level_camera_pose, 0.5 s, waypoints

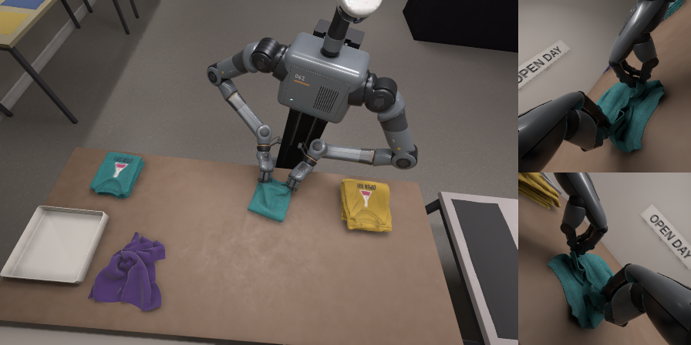R 105 1042 560, -11 94 -33, 19 -30 -93, 0, tips 17 44 121, 25 58 125, 6 59 125, -13 53 121. L 234 1036 520, -12 94 -31, 66 31 68, 0, tips 15 -49 120, 24 -55 124, 6 -53 124, -13 -50 121. Base. Camera 1085, 6 87 49, 100 -7 0
R526761390489594467519470407000t500500500i500500500m500500500r500500500 L559759380488594469566531568000t500500500i500500500m500500500r500500500 B500500500

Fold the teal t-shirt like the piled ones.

R528762394490594469518471406000t502511496i499488496m500493498 L560760383488594470567530567000t504490496i499511496m500504498r500498500
